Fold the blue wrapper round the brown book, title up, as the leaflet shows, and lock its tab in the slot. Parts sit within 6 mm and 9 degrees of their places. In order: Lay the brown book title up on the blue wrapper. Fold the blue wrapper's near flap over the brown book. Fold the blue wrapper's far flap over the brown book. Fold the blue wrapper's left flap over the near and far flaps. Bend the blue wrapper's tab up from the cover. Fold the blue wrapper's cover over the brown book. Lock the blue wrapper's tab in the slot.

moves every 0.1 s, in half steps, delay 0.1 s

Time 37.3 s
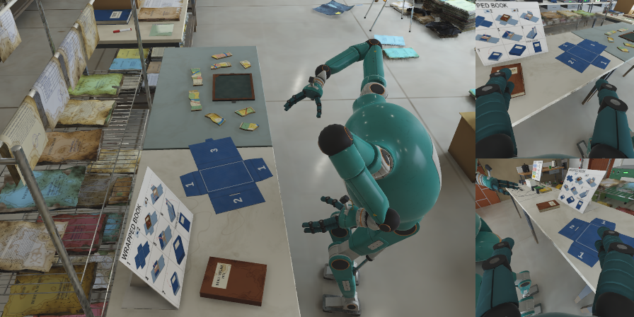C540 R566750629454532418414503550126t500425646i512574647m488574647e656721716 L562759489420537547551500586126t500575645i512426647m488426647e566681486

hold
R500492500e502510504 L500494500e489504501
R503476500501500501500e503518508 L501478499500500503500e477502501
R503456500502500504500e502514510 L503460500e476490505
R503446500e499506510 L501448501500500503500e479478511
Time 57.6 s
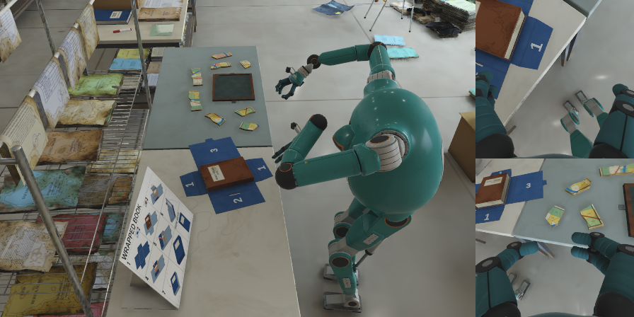C540 R549780710429564472472511595046t500468630i512531631m488531631e663726718 L554788604464589530578511561126t500595632i512406634m488406634e541747521

B500499502
L500500500 B501496510
B502490521
B502485532
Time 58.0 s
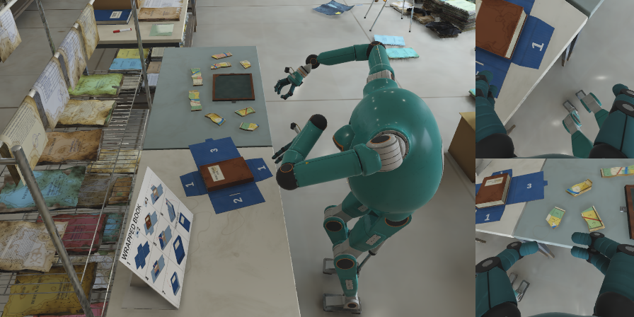C540 R545780708430564470469510595046t500468630i512531631m488531631e659726721 L553788603463589529576511563126t500595632i512406634m488406634e543747519

B503480542
B504476551
B505473559
B506470566
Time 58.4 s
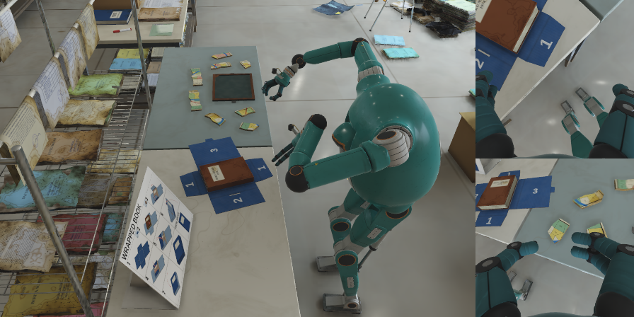C540 R527780703435564460456511589046t500468630i512531631m488531631e638725732 L551788600460589523566511574126t500595632i512406634m488406634e552747516

B507467572
B508465577
B508464578
B508464580
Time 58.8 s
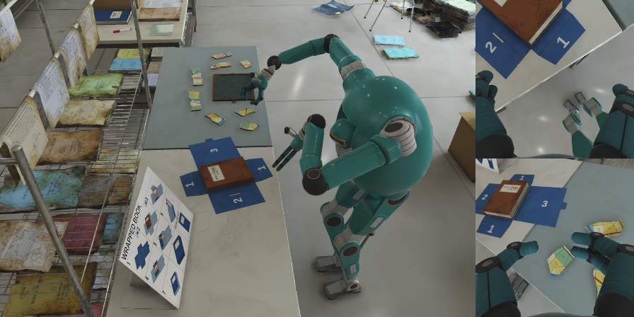C540 R501780690445564446437511577046t500468630i512531631m488531631e602725742 L547788594455589513548511587126t500595632i512406634m488406634e567747512

B508464580
B508465578
B507466574
B506469569
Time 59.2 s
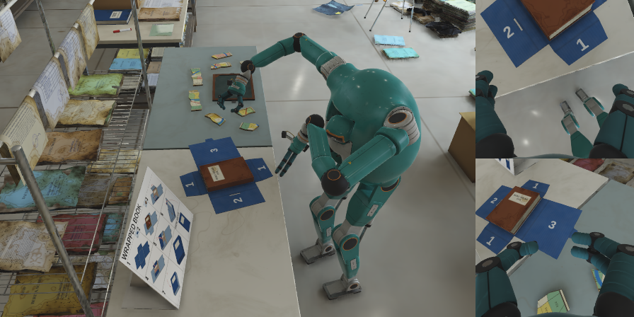C540 R478780670459564435421511560046t500468630i512531631m488531631e564725744 L544788588454589503527511596126t500595632i512406634m488406634e584747513

B505472563
B505475554
B504479545
B503484536
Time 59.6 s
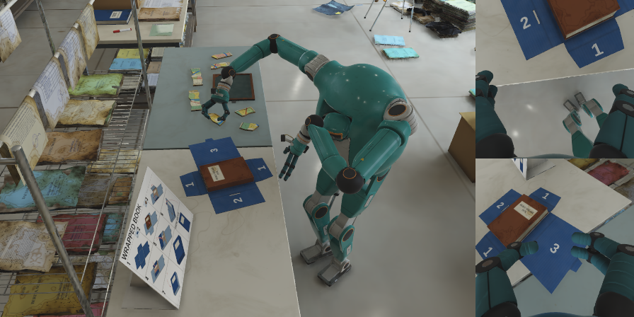C540 R464780652471564429412511546046t500468630i512531631m488531631e537725740 L544788582454589495510511599126t500595632i512406634m488406634e595747515

B502488526
B501493515
hold
hold
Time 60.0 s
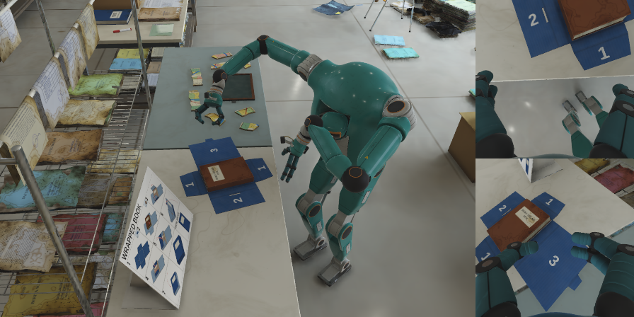C540 R461780646475564428410511541046t500468630i512531631m488531631e529725738 L544788581454589492505511599126t500595632i512406634m488406634e598747516

B500500500
Lt500498502i500502502m500502502
Lt500492506i500508506m500508506
Lt500486511i500514510m500515510
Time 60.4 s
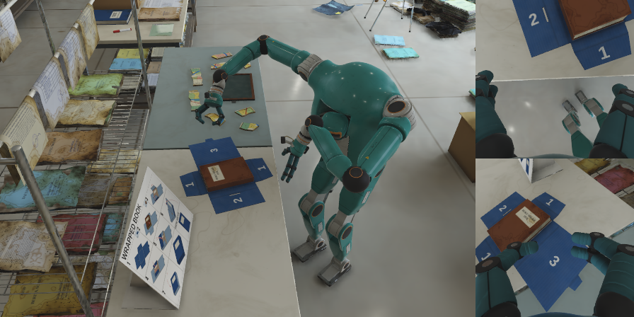C540 R461780646475564428410511541046t500468630i512531631m488531631e529726738 L544788581454589492505511599126t500593634i512408636m488408636e598747516

Lt500483511i500517510m500517510
Lt500487508i500513508m500513508
Li500508504
hold
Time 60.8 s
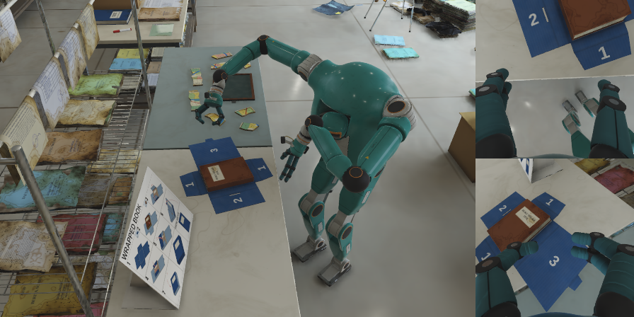C540 R461780646475564428410511541046t500468630i512531631m488531631e529726738 L544788581454589492505511599126t500576645i512424646m488424646e598747516

hold
R502504486 L497502503500508500500t500497500i500503500m500503500
R503512470 L495506509499516499500t500489500i500511500m500511500
R503520449 L489510515499524499500t500489500i500512500m500512500
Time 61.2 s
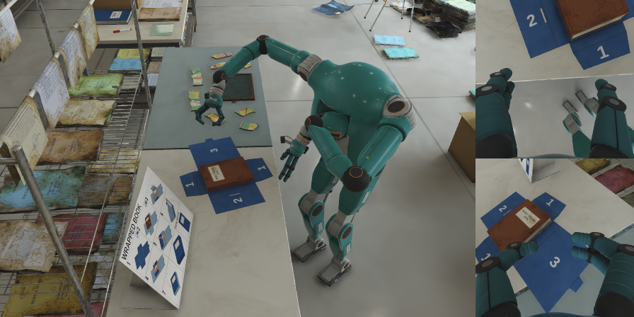C540 R461781643475564428410511541046t500468630i512531631m488531631e527725736 L543789582454589494511512599124t500571646i512430647m488430647e599746516

R505524432 L487512521499532499500t500490500i500511500m500511500
R506524425 L488514519496534499500t500493499i500511499m500510499
R507526426 L488514519496534499500t500493500i500511500m500510500
R507530423 L487512521499534499500t500494500i500512500m500511500
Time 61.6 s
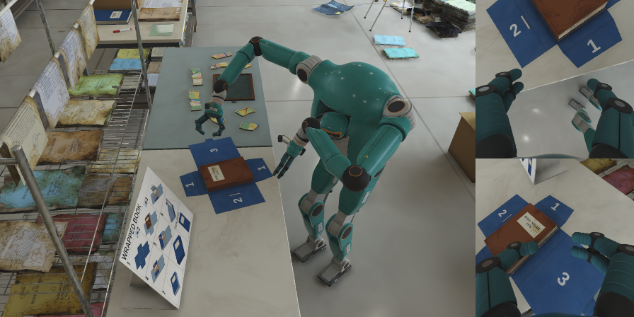C540 R462787628475565428410511541046t500468630i512531631m488531631e518725728 L541792586455589503534514593097t500559646i512445646m488445647e598745516

R508530419 L486512522499536499500t500494500i500513498m500512500
R507530417 L485512519497536497500t500493500i500512494m500511496
R507530417 L485512519497536497500t500492500i500513488m500511491
R507530417 L487514521499534499500t500491500i500511487m500513485
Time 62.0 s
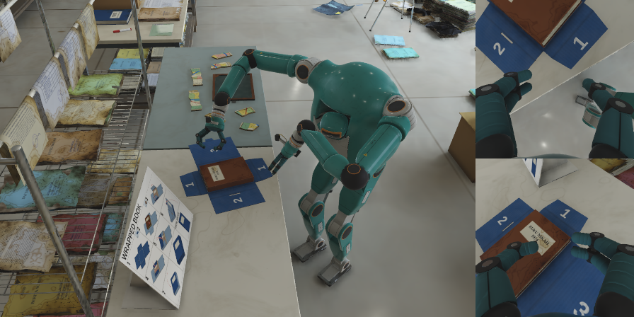C540 R464794610475565428409511541046t500468630i512531631m488531631e511739718 L538795591459590513558515580074t500551646i512462641m488459643e596744517

R507530420 L486514522499534499500t500491496i500504493
R507538436 L486512522496536499500t500491492i500503495m500503493
R505546456 L486512522496536499500t500491488m500501497
R503546476 L487514521497536497500t500490488i500499500m500499500
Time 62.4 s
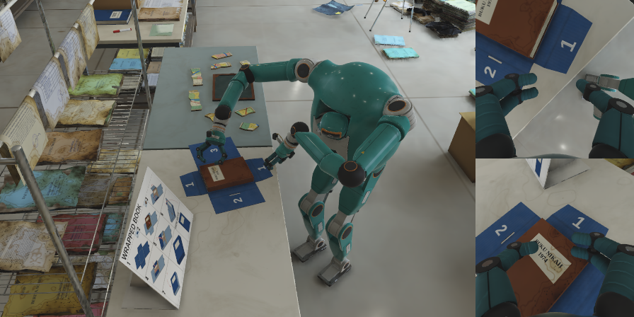C540 R466802596475565428409511541046t500468630i512531631m488531631e508752707 L535798596464591520577516562054t500539638i512469631m488468631e593742519

R501536493 L487512521499534499500t500490497i500503499m500504499
R500528500 L486514522499534499500t500503503i500500499m500501499
R499522501 L484520523497536497500t500501500i500501499m500501500
R499514501 L483538528497532497500t500498497i500502499m500502500
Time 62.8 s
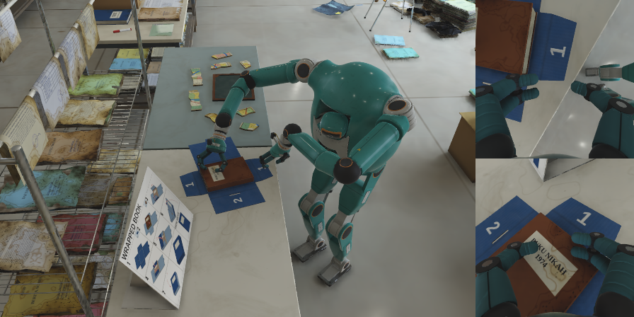C540 R466808595475565428409511541046t500468630i512531631m488531631e509757705 L532801601472592527591516539048t500535635i512469631m488470630e590741523

L483556531497526500500t500491495i500506498m500506498
R501504501 L490558526499518499500t500499496i500499500m500499500
L492544517500508500500
Rm500501501 L498524509t500503499
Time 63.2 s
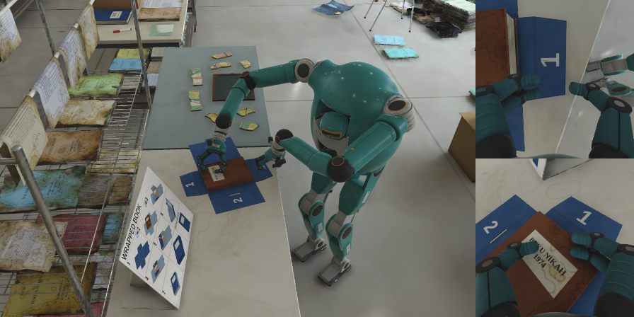C540 R465809595475564428409510541046t500468630i512531631m488530630e509757705 L529812606477593529595515526043t500531630i512470630m488471630e586747529

L500510503
hold
Rm500501501
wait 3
R501506501
Rm500502501
hold
hold
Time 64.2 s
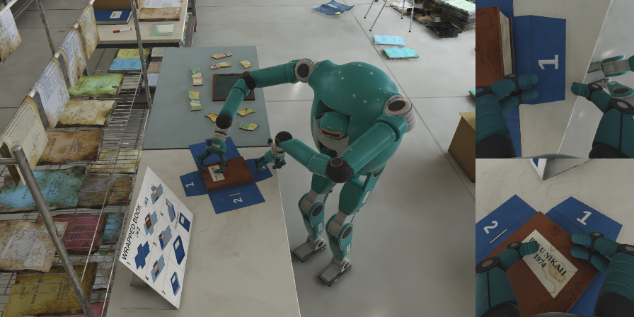C540 R466808594475564428409510541046t500468630i512531631m488531630e509757705 L529813606477593529595516527046t500532630i512469630m488469631e587748529

L494512500
R500508503 L492522503500502500500
L492524503
Rm500502502 L494518500
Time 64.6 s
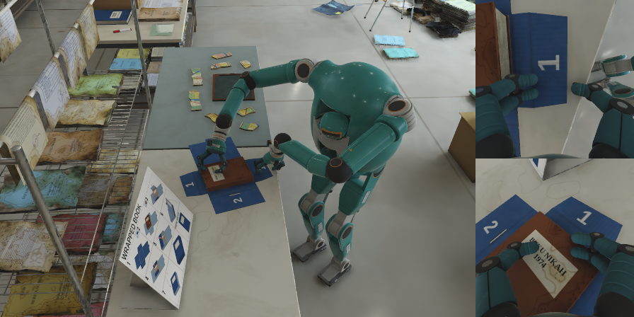C540 R466809594475564428409510541046t500468630i512531631m488531630e509757705 L528817607477593530595515526046t500532630i512469630m488469631e586749531

L499510499
L500504500
hold
hold
L490504496
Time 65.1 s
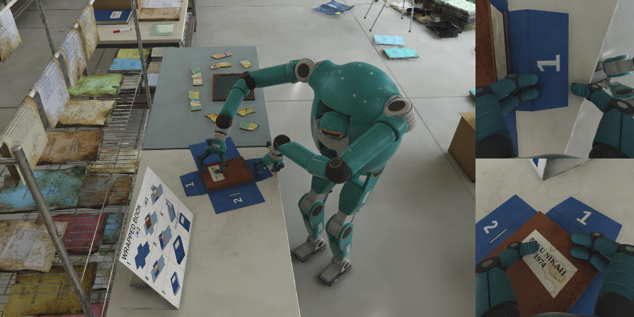C540 R466809595474564428409510541046t500468630i512531631m488531630e509757705 L528818607477593530595515526045t500531629i512469630m488469631e586750531

L481502494t500501501
L484500494t500501501
Rm500503502 L490496496499500501500
L494492497
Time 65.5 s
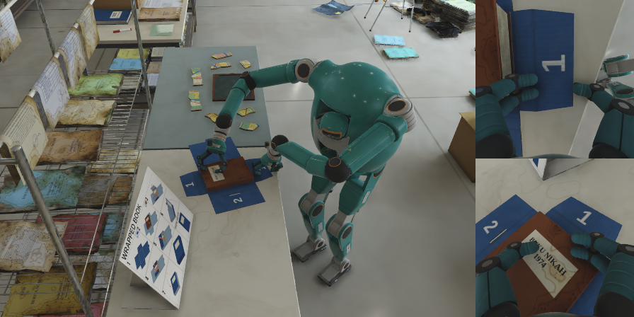C540 R466808595474564428409510541046t500468630i512531631m488531630e509757705 L526817606478593530596515526049t500535630i512469630m488469631e586749532

L496490499t500497500
L504492501t500496499
L513496504
L513508504t500496499
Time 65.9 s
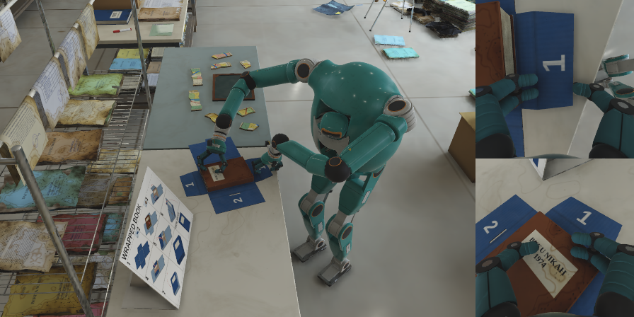C540 R466808595475564428409510541046t500468630i512531631m488531630e509757705 L527816607477593529595516526046t500532630i512469630m488469631e586749531

L504518501t500499500
L491514498t500501500
L481502494
L483496495
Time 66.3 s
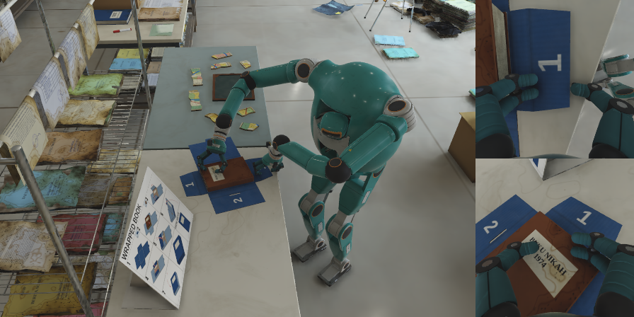C540 R466808595474564428409510541046t500468630i512531631m488531631e509757705 L527818606477593530595515526047t500533629i512469630m488469631e586750532

L490490496499502501500
L494482500499510507500
L493472502499520513500t500497499
Rm500504502 L490464502502524515500t500496499
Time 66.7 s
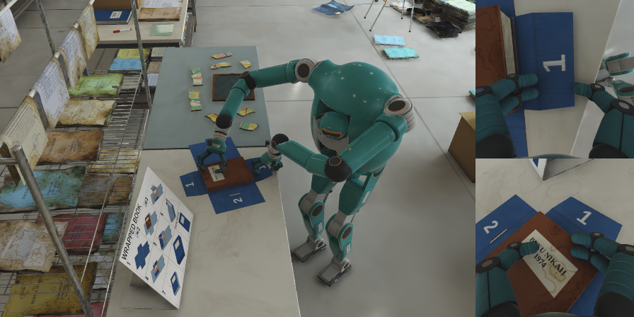C540 R466808595474564428409510541046t500468630i512531631m488531631e509757705 L526814607476592531596520518049t500535630i512469630m488469631e586748531

L484454499502522515500
L477450496504516514500t500495499
L468448490508510512500
L460450485511502512500t500494499
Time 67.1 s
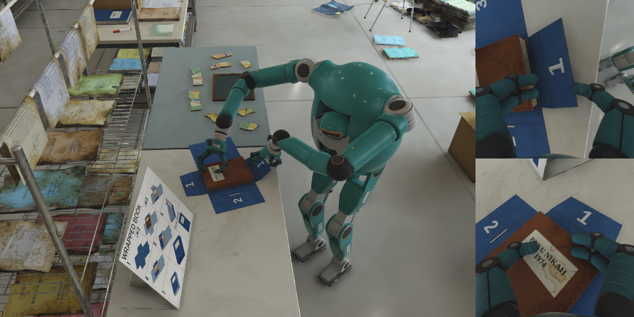C540 R466808595474564428409510541046t500468630i512531631m488531631e509757705 L522804606471588537596528507048t500534630i512469630m488469631e586743527

L451454480512498511500
R499508501m500503501 L441466476515494511500
L433478472518490510500t500496499
L433492470519488509500t500498500
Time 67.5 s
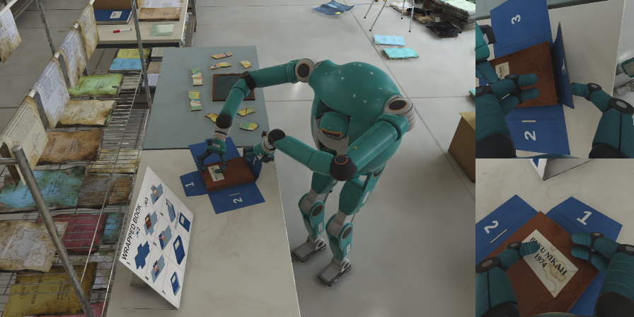C540 R466808595475564428409510541046t500468630i512531631m488531630e509757705 L511796602463582545593534514044t500530629i512469630m488469631e588743526

L436502472519486509500
L442514475516486509500
L449524476515486508500t500501500
L461534481516488506500
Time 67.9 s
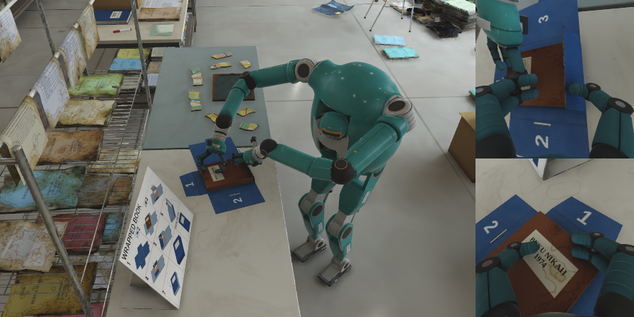C540 R466808594475564428409510541046t500468630i512531631m488531630e509757705 L498799597454573550589536528044t500530629i512469630m488469631e588749528

Rm500503502 L474536484514488505500t500501500
L485532489513486504500t500501501
L493528493513486501500t500502501
L498524496514488499500
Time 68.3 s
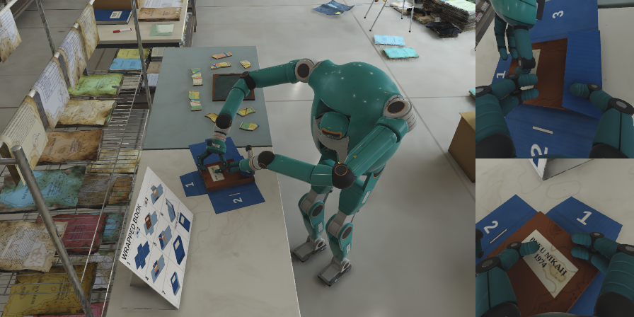C540 R466808594475564428409510541046t500468630i512531631m488531630e509757705 L494805594448567553585535540044t500530629i512469630m488469631e591756529

R499504501 L501520496514488499500
R494490500 L503520497513486498500t500502501
R483476495501500499500 L504520498511486497500t500503501
R455474484511498499500m500501500 L506516503507492498500
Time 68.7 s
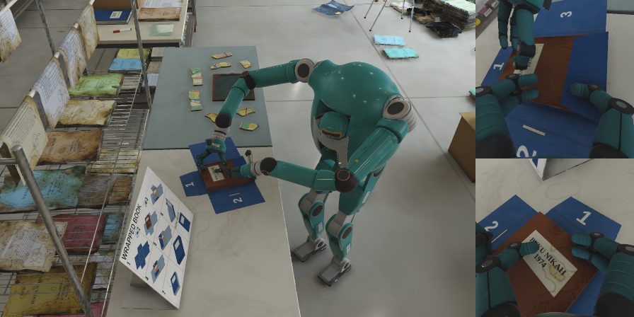C540 R464806594475565428409510541047t500468630i512531631m488534632e508756704 L495807593444562554581528551044t500530629i512469630m488469631e594760528

R432486474524496497500m500498499 L506514505
R420498469531496496500 L506514505t500504502
R418510469532494494500m500498499 Lt500505502
R422524473531494496500
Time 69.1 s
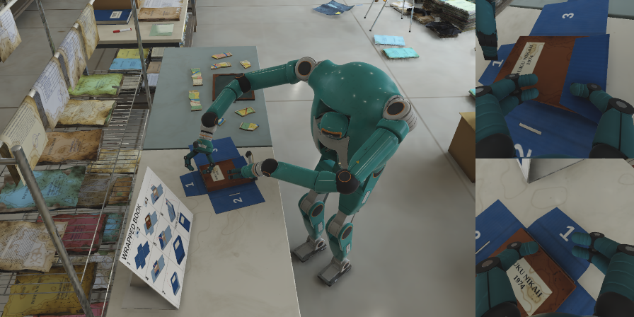C540 R449806588480579442408505539046t500468630i512531631m488532631e500752685 L495808593444562555581527553044t500530629i512469630m488469631e594760528

R428534475530496497500 Lt500505502
R445534483523498499500
R463528488516498501500 Lt500505502
R479518497
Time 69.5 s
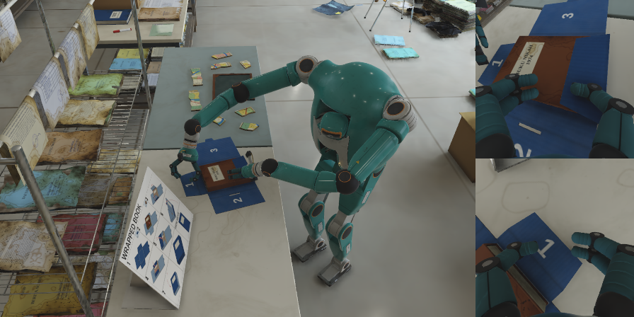C540 R437813584484588455407501536046t500468630i512531631m488532631e498751664 L495808593444562555581527553045t500531630i512469630m488469631e594760528

hold
hold
hold
hold
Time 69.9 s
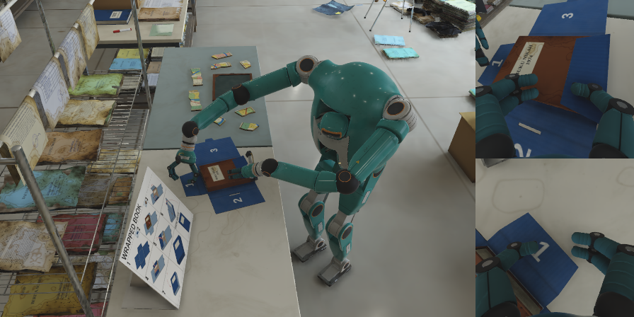C540 R437814584483588456407500536046t500468630i512531631m488532631e498751662 L495808593444562555581527552046t500532630i512469630m488469631e594760528

hold
R499500501501500499500
Lt500503502
hold
hold
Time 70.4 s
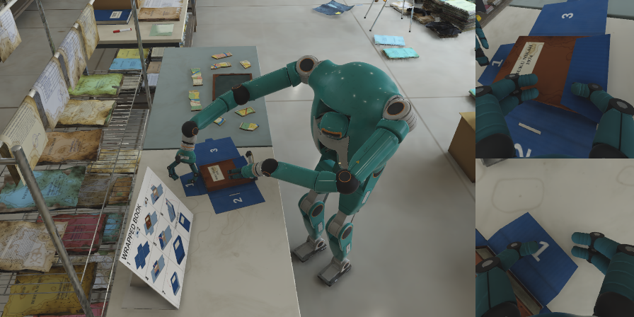C540 R437814584484589457407500536046t500468630i512531631m488532631e498751662 L495807593444562555581527552046t500532630i512469630m488469631e594760528

R504516498499500501500 Lt500503501
R507530498
R507530498
R503518500
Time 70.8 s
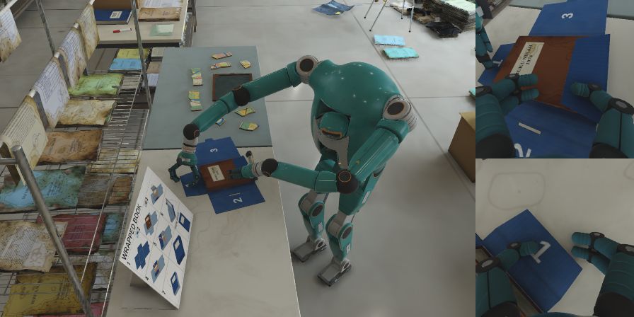C540 R438818584483588456407500536046t500468630i512531631m488532631e499753662 L495808593444562555581527552046t500532630i512469630m488469631e595760528

R504510501
R507508504
R513506506
R517504508m500499501e497498524
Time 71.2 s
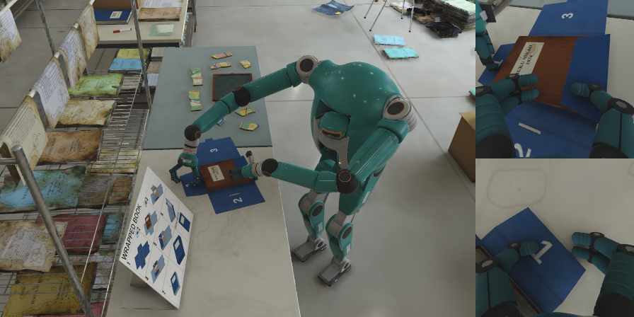C540 R439818584482588456407499536046t500468630i512531631m488532630e499753664 L495807593444562555581527553046t500532630i512469630m488469631e595760528

R513502506
R507498504m500497500
R503496503
R500492503m500494498
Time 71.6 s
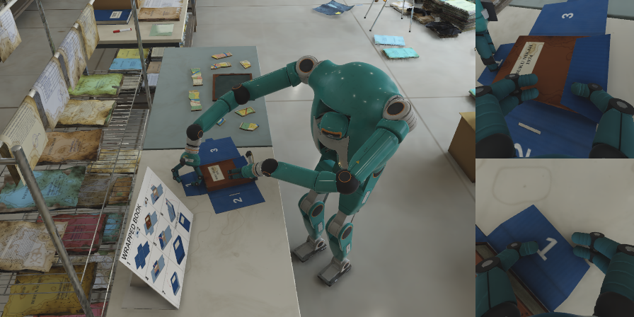C540 R441818584483588456407499536048t500468629i512531631m488535632e499753666 L495808593444562555581526553046t500532630i512469630m488469631e594760528

R490492499
R483498495m500493497 Lt500502501
R486508495
R496518499m500499500
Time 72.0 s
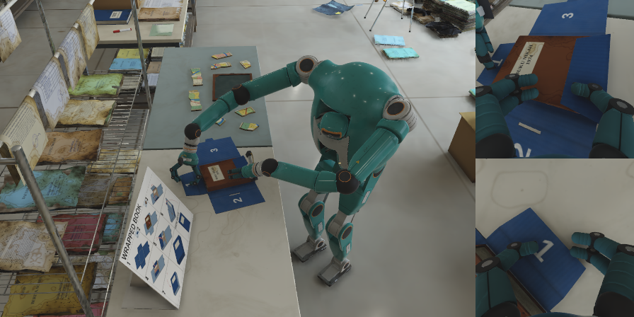C540 R438817584483588456407500536045t500468630i512531631m488528630e499752663 L495807593444562555581527552046t500532630i512469630m488469631e594760528

R509516505m500502501
R517504508m500503501
R515498508
R506494505
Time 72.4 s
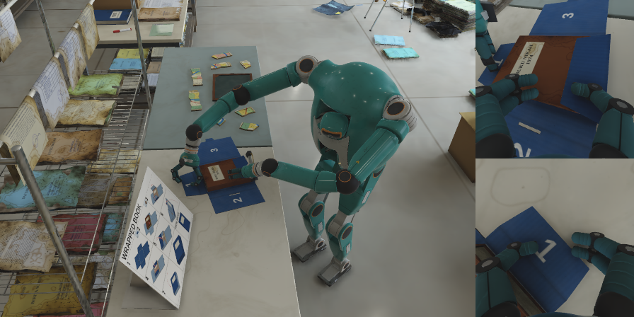C540 R440818584483588456407499536047t500468629i512531631m488534631e499753666 L495808593444562555581526553046t500532630i512469630m488469631e595760528

R503484503493504496500
R501474501486510495500
R504466504486510495500m500496499
R512458505486508495500m500495498
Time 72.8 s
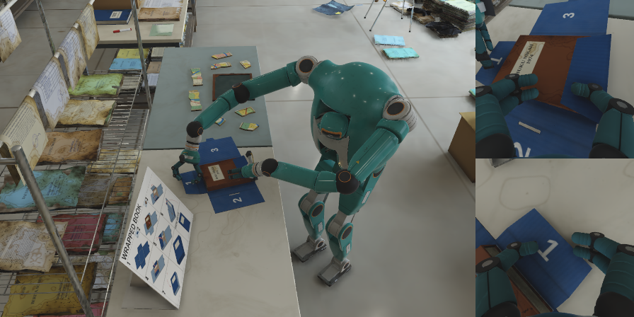C540 R441813585482585450408505540048t500468630i512531631m488535632e499752671 L495808593444562555581526553046t500532630i512469630m488469631e595760528

R520452510487504494500m500494498
R530450514487500494500m500493498e499482555 Lt500501501
R539454519488498495500m500492497
R549460526489494498500
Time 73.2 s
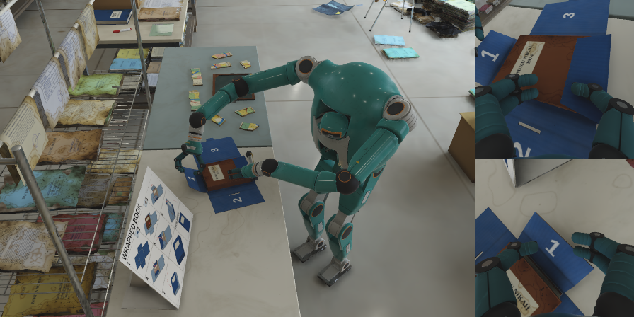C540 R446801587484580442409511540047t500468630i512531631m488534631e498749682 L495808593444562555581526552046t500532630i512469630m488469631e595760528

R557472530490488499500m500492497
R560484532491484498500m500493498
R563498535491482498500
R564510536491478498500t500497503i500503503m500501504
